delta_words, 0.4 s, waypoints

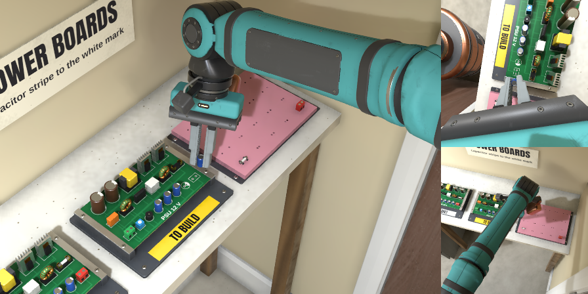R -8 830 749, -8 94 -32, -97 0 26, 11. Camera 873, 2 73 68, 100 -3 0

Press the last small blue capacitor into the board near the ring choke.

R left 24 down 6 near 34 cw 24 close 11
